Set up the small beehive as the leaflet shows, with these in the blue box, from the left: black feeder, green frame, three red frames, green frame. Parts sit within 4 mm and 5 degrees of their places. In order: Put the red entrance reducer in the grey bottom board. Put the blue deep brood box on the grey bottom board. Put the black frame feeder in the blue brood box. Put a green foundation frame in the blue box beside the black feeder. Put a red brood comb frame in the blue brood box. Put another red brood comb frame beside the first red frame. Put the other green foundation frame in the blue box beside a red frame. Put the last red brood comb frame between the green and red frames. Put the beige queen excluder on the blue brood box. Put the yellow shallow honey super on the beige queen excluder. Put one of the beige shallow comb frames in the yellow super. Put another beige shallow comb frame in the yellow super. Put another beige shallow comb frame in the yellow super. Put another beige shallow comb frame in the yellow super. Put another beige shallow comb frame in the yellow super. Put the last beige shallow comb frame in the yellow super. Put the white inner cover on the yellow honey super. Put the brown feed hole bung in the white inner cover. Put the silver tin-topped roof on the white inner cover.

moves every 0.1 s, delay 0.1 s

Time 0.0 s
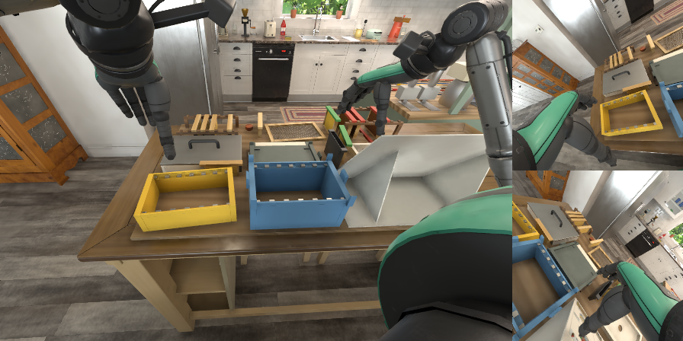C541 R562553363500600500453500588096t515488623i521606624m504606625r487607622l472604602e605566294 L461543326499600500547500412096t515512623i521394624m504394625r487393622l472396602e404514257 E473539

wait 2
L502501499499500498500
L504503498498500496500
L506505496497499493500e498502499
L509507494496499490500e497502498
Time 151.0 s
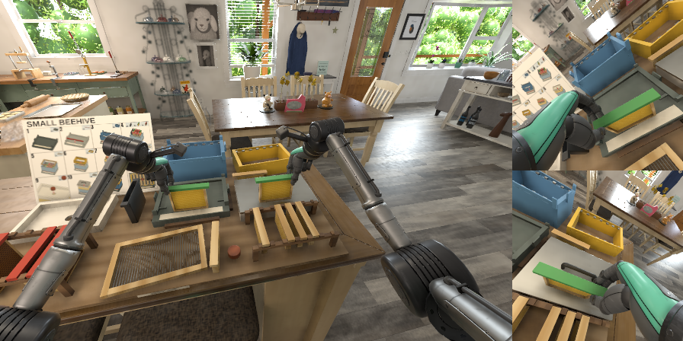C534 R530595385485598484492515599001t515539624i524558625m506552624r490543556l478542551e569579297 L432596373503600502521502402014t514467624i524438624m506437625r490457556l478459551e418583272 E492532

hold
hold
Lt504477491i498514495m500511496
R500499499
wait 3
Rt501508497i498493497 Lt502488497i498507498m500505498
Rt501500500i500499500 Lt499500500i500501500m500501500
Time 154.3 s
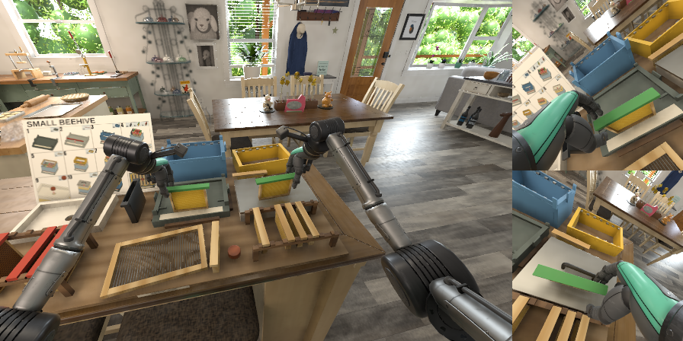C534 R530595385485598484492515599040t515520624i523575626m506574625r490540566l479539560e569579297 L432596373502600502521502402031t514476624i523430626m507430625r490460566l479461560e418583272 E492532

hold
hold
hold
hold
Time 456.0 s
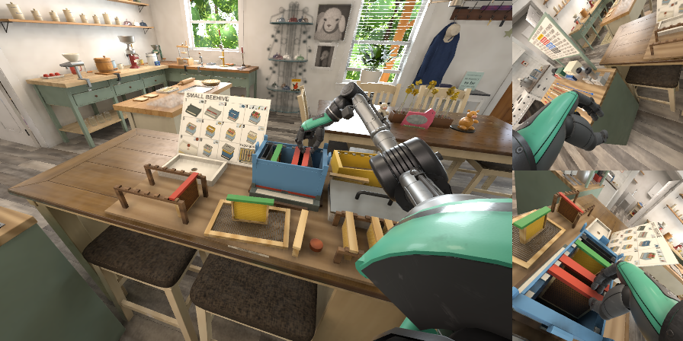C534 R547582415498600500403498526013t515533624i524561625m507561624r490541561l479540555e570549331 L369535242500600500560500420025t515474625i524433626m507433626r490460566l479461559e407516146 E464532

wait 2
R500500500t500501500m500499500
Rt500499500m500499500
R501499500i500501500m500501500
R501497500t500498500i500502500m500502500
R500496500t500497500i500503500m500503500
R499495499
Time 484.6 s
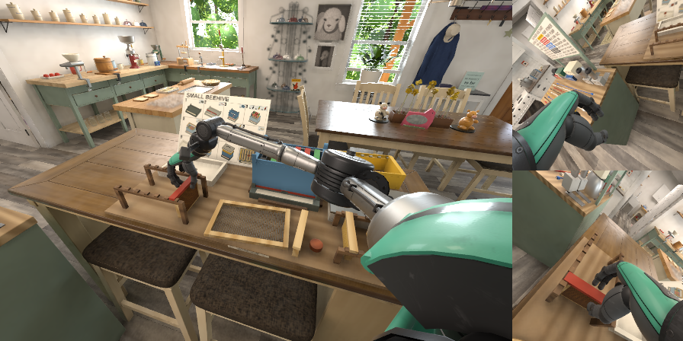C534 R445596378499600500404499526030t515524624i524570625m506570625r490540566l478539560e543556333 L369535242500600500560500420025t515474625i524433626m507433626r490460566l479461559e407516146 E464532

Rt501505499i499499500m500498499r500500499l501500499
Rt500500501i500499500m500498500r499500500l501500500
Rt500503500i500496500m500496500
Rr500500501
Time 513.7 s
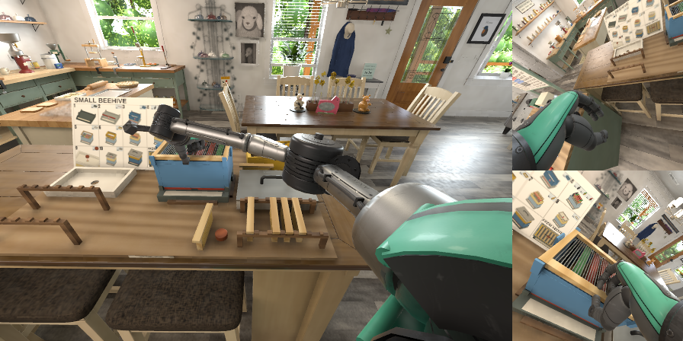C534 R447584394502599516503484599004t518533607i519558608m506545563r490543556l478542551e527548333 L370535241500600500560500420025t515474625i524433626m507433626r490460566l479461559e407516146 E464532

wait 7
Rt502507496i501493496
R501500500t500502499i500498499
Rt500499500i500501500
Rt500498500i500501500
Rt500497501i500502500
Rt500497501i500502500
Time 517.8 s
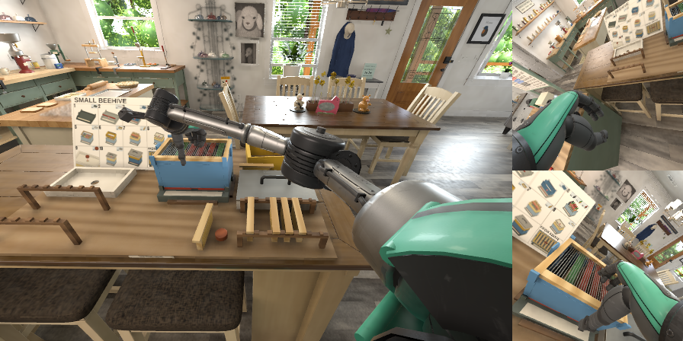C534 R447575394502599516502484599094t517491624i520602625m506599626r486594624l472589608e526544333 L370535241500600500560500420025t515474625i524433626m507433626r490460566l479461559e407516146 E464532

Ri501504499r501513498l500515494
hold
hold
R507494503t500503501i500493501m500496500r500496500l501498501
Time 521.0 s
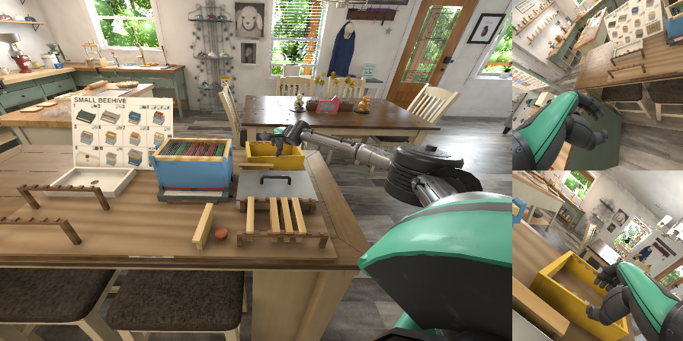C534 R521595439493593537484462591042t515518624i521575625m504576625r487576622l473578609e575550328 L370535241500600500560500420025t515474625i524433626m507433626r490460566l479461559e407516146 E464532

hold
hold
R499508500
R499517500
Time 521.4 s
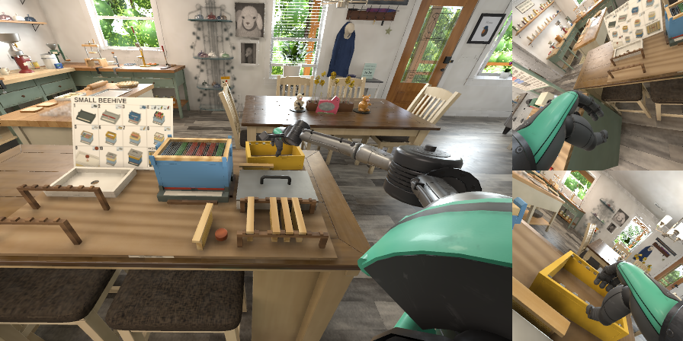C534 R521596439493593537484462591042t515518624i521575625m504576625r487576622l473578609e575550328 L370535241500600500560500420025t515474625i524433626m507433626r490460566l479461559e407516146 E464532

R499523500501500500500
R500524500
R500523500
R500520500
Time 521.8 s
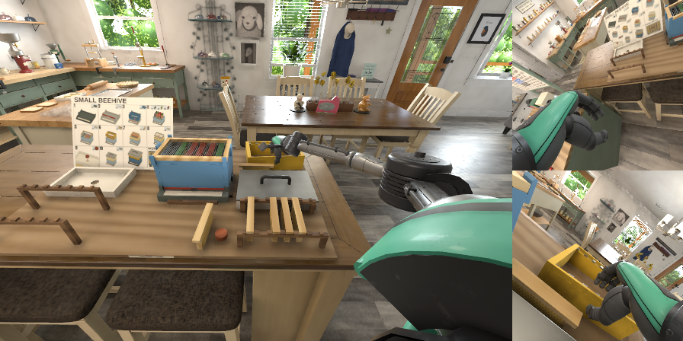C534 R521606439493592538485462591042t515518624i521575625m504576625r487576622l473578609e573554328 L370535241500600500560500420025t515474625i524433626m507433626r490460566l479461559e407516146 E464532

R500516500
R500511500
R500505500
hold
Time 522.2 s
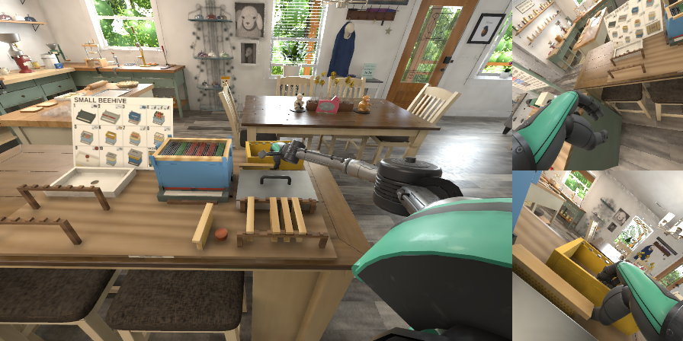C534 R521611440493592538485462591042t515518624i521575625m504576625r487576622l473578609e571556328 L370535241500600500560500420025t515474625i524433626m507433626r490460566l479461559e407516146 E464532

hold
Rt500502500i500498500m500497500r500497500l500498500
Rt500505500i500496500m500495500r500494500l500496500
R500500500i500496500m500495500
Rt500504500i500496500m500495500r500494500l500496500
Rt500504500i500496500m500495500r500494500l500496500
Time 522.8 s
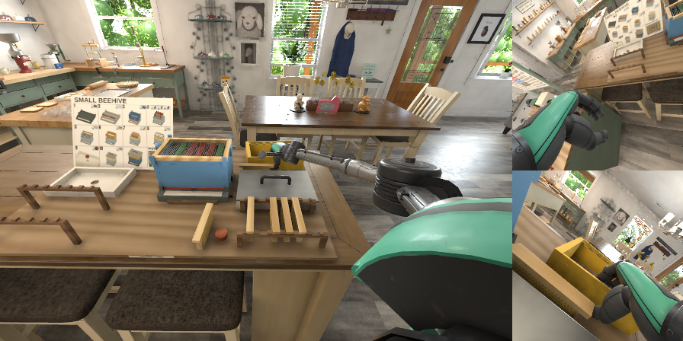C534 R521611440493592538485461591034t515523624i521571625m504571625r487570622l473574609e571556328 L370535241500600500560500420025t515474625i524433626m507433626r490460566l479461559e407516146 E464532

Ri500496500m500495500r500494500l500496500
Rt500504500i500496500m500495500r500494500l500495500
Rt500504500i500496500m500495500r500494500l500495500
Rt500504500i500496500m500495500r500494500l500495500
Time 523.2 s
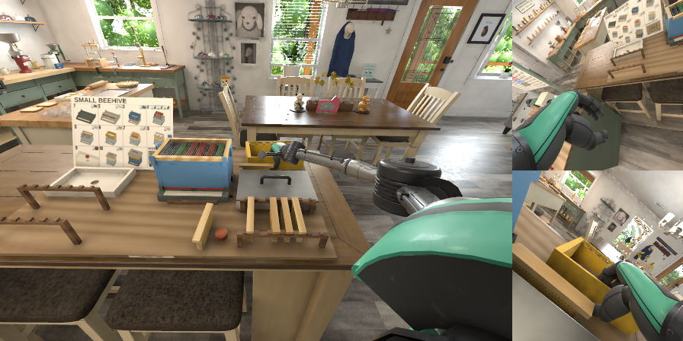C534 R520611440493592538485461591024t515526624i521567625m504565625r487563622l473569609e571556328 L370535241500600500560500420025t515474625i524433626m507433626r490460566l479461559e407516146 E464532

Rt500504500i500496500m500494500r500495500l500495500
Rt500504500i500496500m500494500l500495500
Rt500504500i500496500r500499499l500494500
Rt500499500i500496500m500499499
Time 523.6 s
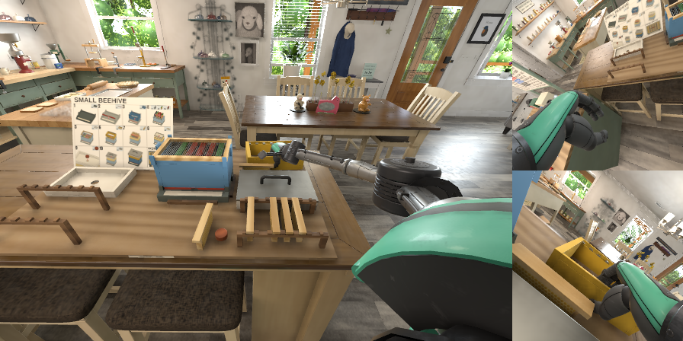C534 R520611440493592538485461591015t515530624i521562625m504559626r487559622l472563610e571556328 L370535241500600500560500420025t515474625i524433626m507433626r490460566l479461559e407516146 E464532

Rt500499500i500495500l500500499
Rt500506499i500499500m501497499l501498499
Rt501516496i500496498m501495499r500499500
Rt502523492i500492496m501493498r501498499l500499500
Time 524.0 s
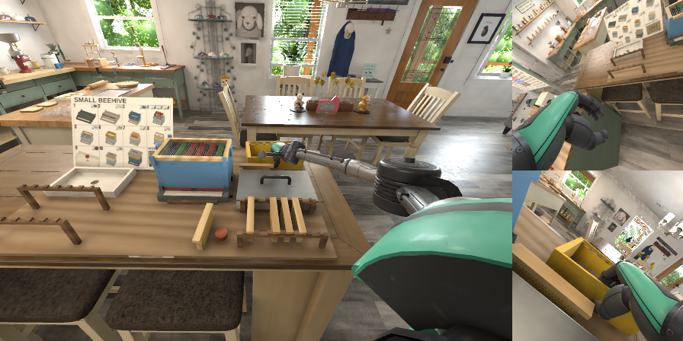C534 R520611439493592538485462591013t515531625i521560626m504558626r487559622l472562609e571556328 L370535241500600500560500420025t515474625i524433626m507433626r490460566l479461559e407516146 E464532

Rt502524491i499489496m500492497r501497499
Rr501496499l500498500
Rt502522492i499489496m500491496r500497499
hold
Rr500496499l501497499
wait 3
R501499500
hold
hold
R501489500
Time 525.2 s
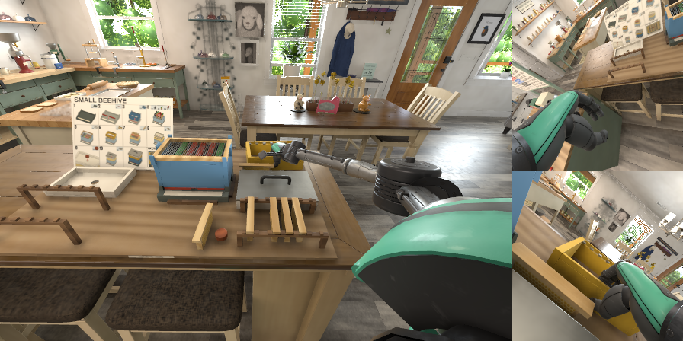C534 R521612439493592537484462591011t515533624i521559625m504558626r487558622l472562609e571556328 L370535241500600500560500420025t515474625i524433626m507433626r490460566l479461559e407516146 E464532

R501479500
R500471500
R499468499
R500467499e507487500
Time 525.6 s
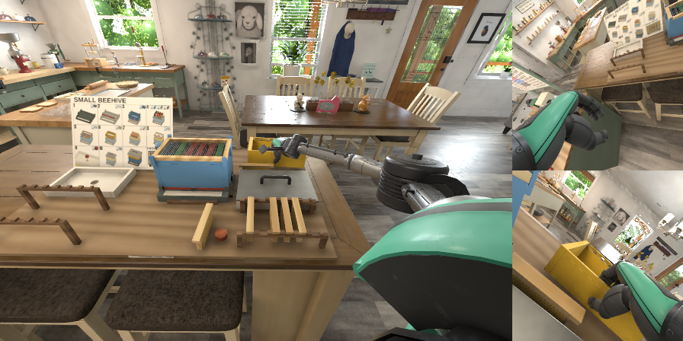C534 R521603439493593537485462591011t517533624i520561625m504557626r488557621l473560609e574553328 L370535241500600500560500420025t515474625i524433626m507433626r490460566l479461559e407516146 E464532

R500468500e505487501
R500469500t499522492i500487495e504489501
R500469500
R499469500
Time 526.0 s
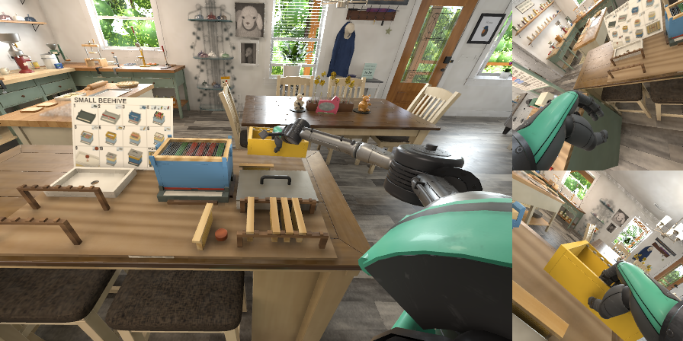C534 R521590439493593537484462591011t517533624i521561625m504557626r488557621l473559609e576548328 L370535241500600500560500420025t515474625i524433626m507433626r490460566l479461559e407516146 E464532

R500469499
R500469499
R500469499
R500469500
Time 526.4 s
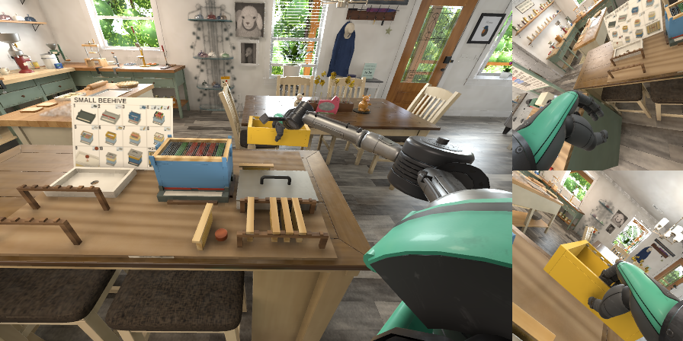C534 R521577439493593537484462591011t517533624i521561625m504557626r488557621l473560609e577545328 L370535241500600500560500420025t515474625i524433626m507433626r490460566l479461559e407516146 E464532

R499469499t498522492
R495470497
R490472494
R481477488501501500500
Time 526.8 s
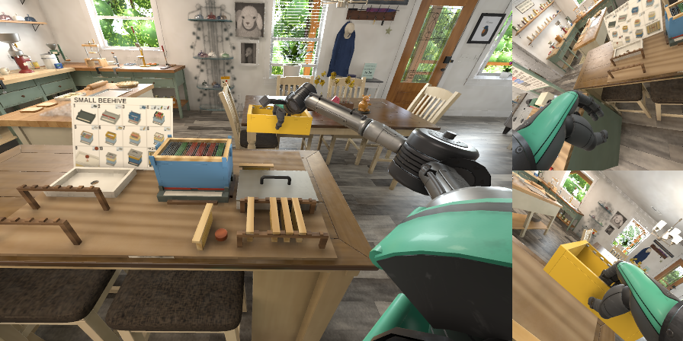C534 R519565438493593537484462591011t517533624i521560625m504557626r488557621l473560609e576542329 L369535241500600500560500420025t515474625i524433626m507433626r490460566l479461559e407516146 E464532

R472482483e495495503
R463490478501502500500e492496504
R457495475
R453498473501501500500t497521492l501500500
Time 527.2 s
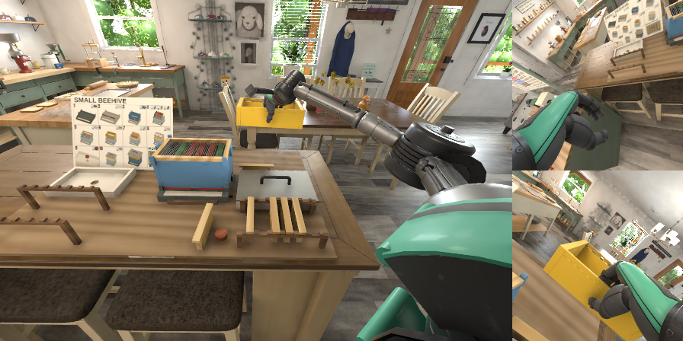C534 R506559430493593537487462592011t517533624i521561625m504557626r487557621l473560609e572541330 L369535241500600500560500420025t515474625i524433626m507433626r490460566l479461559e407516146 E464532

R454499473501502500500
R454499473
R455499473501501499500e475499508
R455499473500502499500
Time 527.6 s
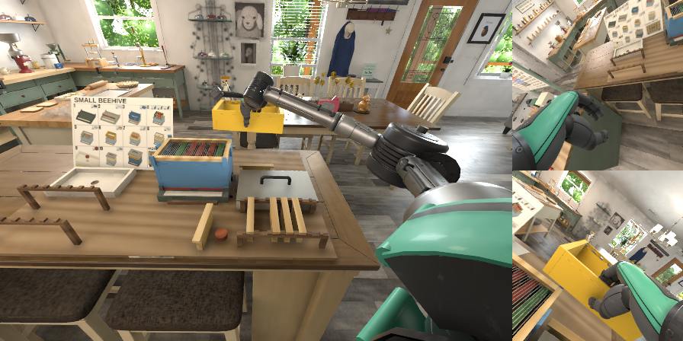C534 R487559418494592538489462592011t516533624i521560625m504557626r487557622l473560609e563542333 L370535241500600500560500420025t515474625i524433626m507433626r490460566l479461559e407516146 E464532

R454498472
R454498472501501500500
R455498473501501500500
R455498473501502500500e463497502
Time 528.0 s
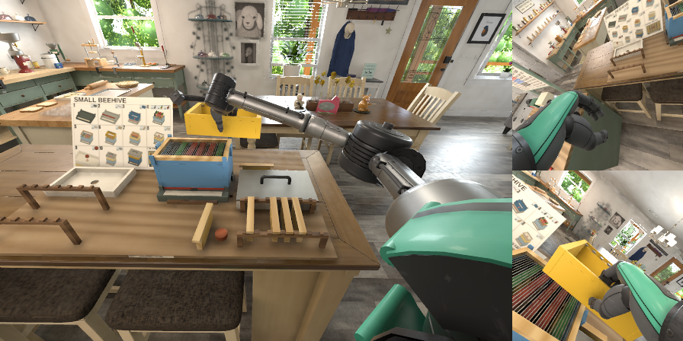C534 R467559406496592538491462592011t516533624i521560625m504557626r487557622l474560609e549542335 L370535241500600500560499420025t515474625i524433626m507433626r490460566l479461559e407516146 E464532

R455499474e462496500
R459501475501501500500e465499498
R466505479e469501497
R480509488501501500500
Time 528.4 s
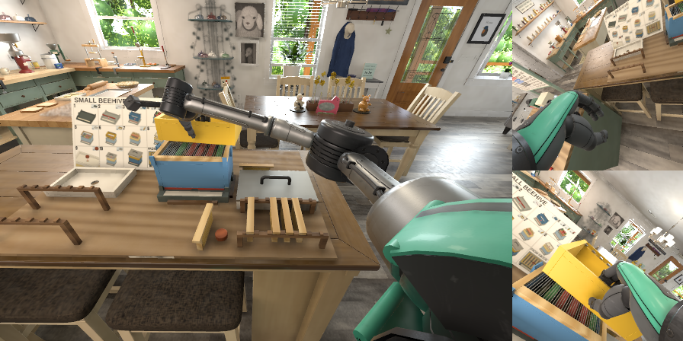C534 R449560395496592538493462592011t516533624i521560625m504557626r487557622l474560609e534542335 L370535242500600500560500420025t515474625i524433626m507433626r490460566l479461559e407516146 E464532

R494511495
R501507499
R502502500
hold
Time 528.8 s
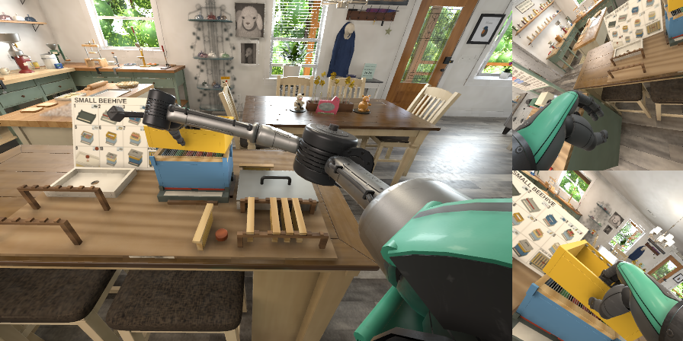C534 R445564393497592538493462592011t516533624i521560625m504557626r487557622l473561609e532544334 L369535242500600500560500420025t515474625i524433626m507433626r490460566l479461559e407516146 E464532

R500498499
hold
hold
hold
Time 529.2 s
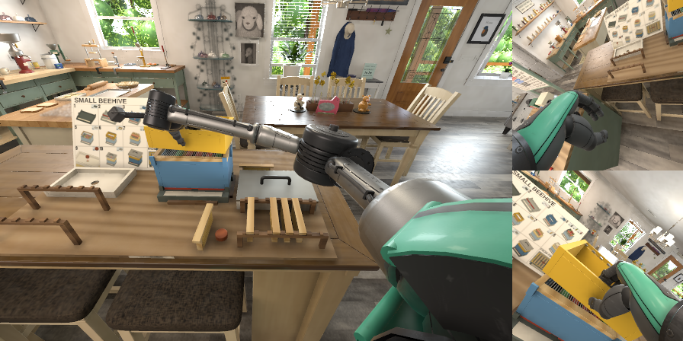C534 R445564394497592538493462592011t516533624i521560625m504557626r487557622l473560609e532544334 L369535241500600500560500420025t515474625i524433626m507433626r490460566l479461559e407516146 E464532

Rt496521492m501493497
hold
hold
R500499499
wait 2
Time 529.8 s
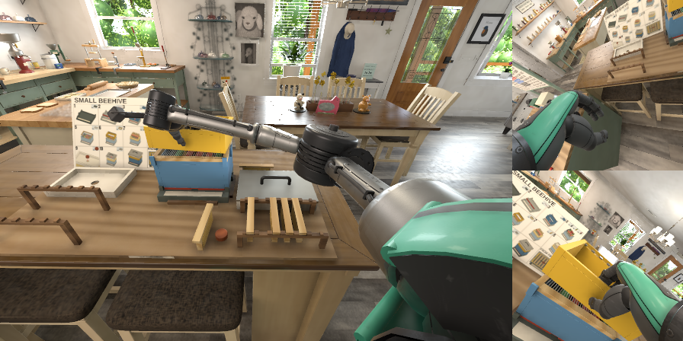C534 R445565393497592538493462592011t516533624i521560625m505558626r487557622l473561609e532544334 L369535242500600500560500420025t515474625i524433626m507433626r490460566l479461559e407516146 E464532

hold
R501500499502498499500
R501502498503496498500
R501503498503496498500
R500503498503496499500
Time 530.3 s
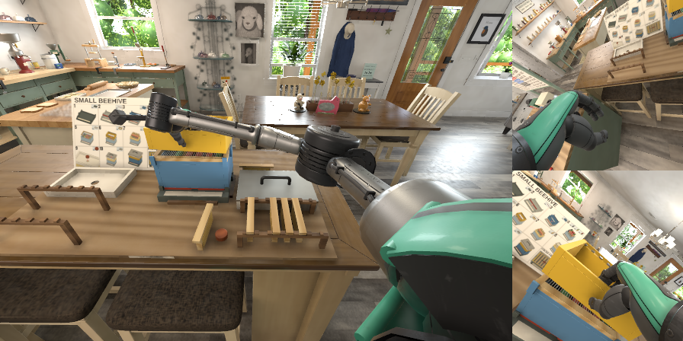C534 R446566393497592540489460591011t516533624i521560625m505558626r487557622l473561609e534544335 L369535242500600500560500420025t515474625i524433626m507433626r490460566l479461559e407516146 E464532

R500504499503497499500
R501505499502498499500
R501503499501499500500
hold
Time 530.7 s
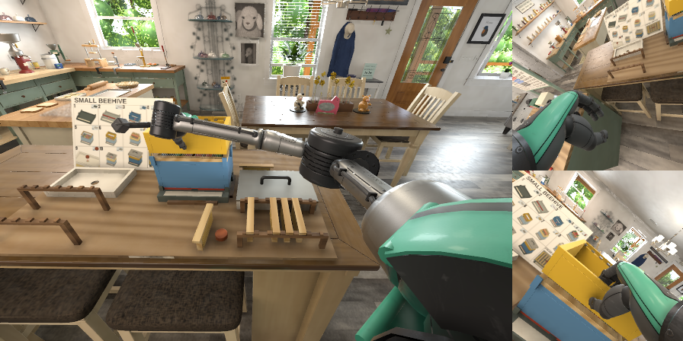C534 R446568393496591542485458590011t515533624i521560625m505558626r487557622l473561609e536546335 L369535242500600500560500420025t515474625i524433626m507433626r490460566l479461559e407516146 E464532

hold
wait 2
R500500499
R500502499
R499504500
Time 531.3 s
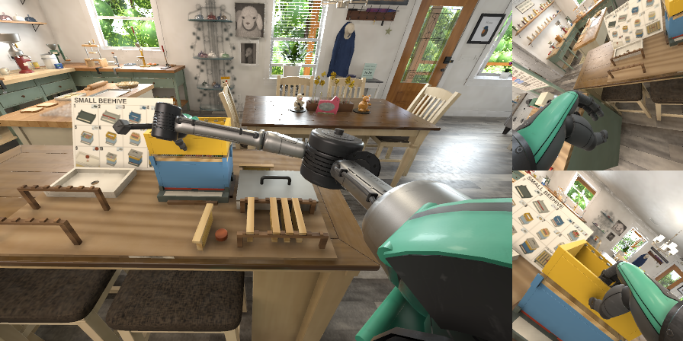C534 R446569393496591542486458590011t515533624i521560625m505558626r487557622l473561609e536546335 L369535242500600500560500420025t515474625i524433626m507433626r490460566l479461559e407516146 E464532

R499504500501500501500
R500504499
R501503499
R501502499
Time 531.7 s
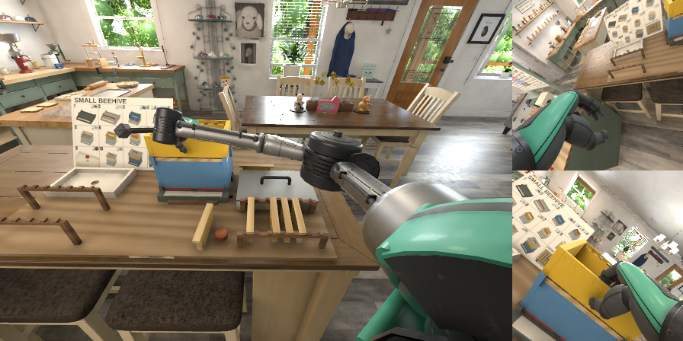C534 R445571393495591542486458590011t515533624i521560625m505558626r487557622l473561609e536547334 L369535242500600500560500420025t515474625i524433626m507433626r490460566l479461559e407516146 E464532

R500501500
hold
R500499499
Rt497520493i500488496
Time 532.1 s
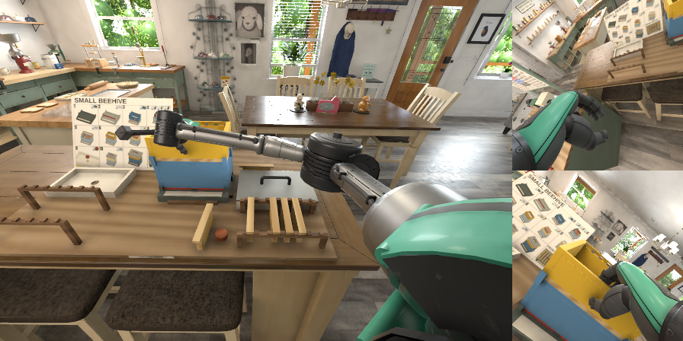C534 R445572393495591542486458590011t516532624i522560625m504558626r487557622l474561609e536547334 L369535242500600500560500420025t515474625i524433626m507433626r490460566l479461559e407516146 E464532

R500500500t498510497i500494498m500496498r500499500
Rt500499500i499500500m500501500r500501500l500501500
Ri499501500
Rt500499500i500502500m500502500r500502500l500502500
Rt500498500i500502500m500502500r500502500l500503500
Rt500497500i500503500m500503500r500504500l500504500
Rt499491500i500509500m500511499r500510500l500509500
Rt499491500m500511499r500510500l499509500
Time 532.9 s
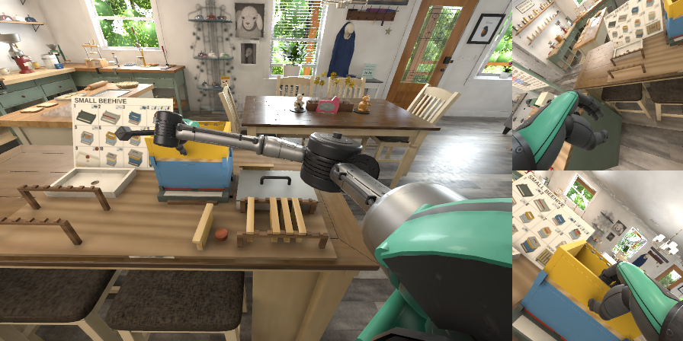C534 R445572394495590542486457589019t516529624i521564625m504562626r487561622l473565609e536548335 L369535242500600500560500420025t515474625i524433626m507433626r490460566l479461559e407516146 E464532

Rt500495500i500505500r500509500
Rt500499500
hold
Rl500501500
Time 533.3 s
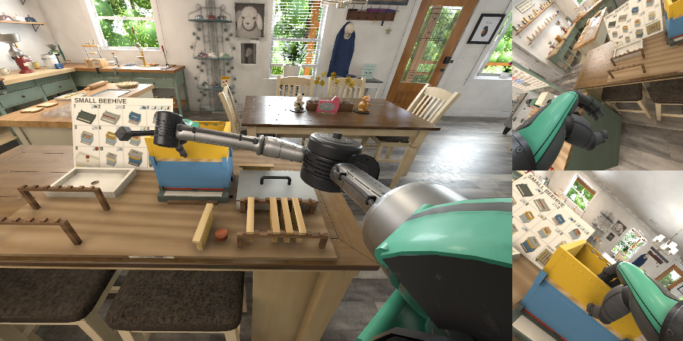C534 R445572394495590542486457589034t515522624i521571625m504572625r487572622l473574609e536547335 L369535242500600500560500420025t515474625i524433626m507433626r490460566l479461559e407516146 E464532

Ri500501500
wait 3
R500499500
R500498500
R500493499
R500487499
R501480500
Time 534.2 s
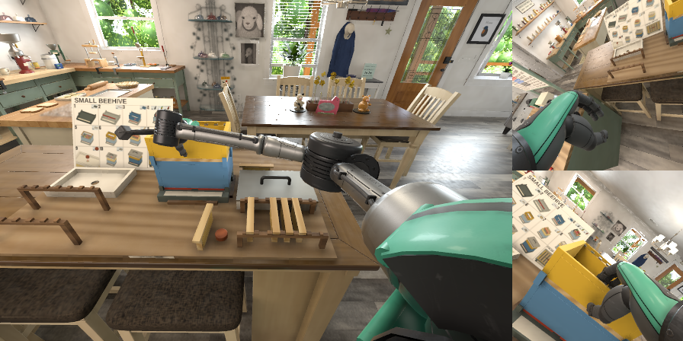C534 R445570393495590542486457589034t515522624i521572625m504572625r487572622l473574609e536547335 L369535242500600500560500420025t515474625i524433626m507433626r490460566l479461559e407516146 E464532

R500475500e499488501
R500473500e499487501
R500474500e497487501
R500479500
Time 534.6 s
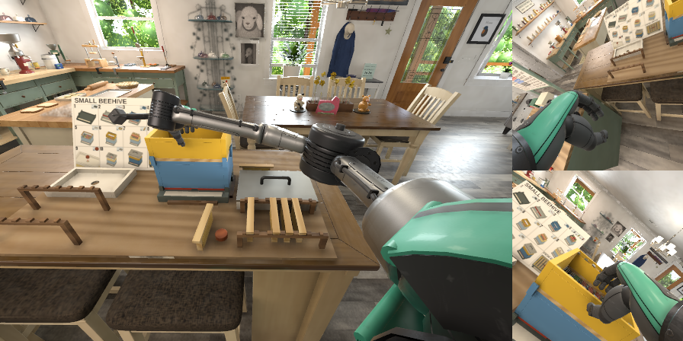C534 R445559393495590542486457589034t515522624i521572625m504572625r487572622l473574609e535541335 L369535242500600500560500420025t515474625i524433626m507433626r490460566l479461559e407516146 E464532

R500484500
R500491500
hold
hold
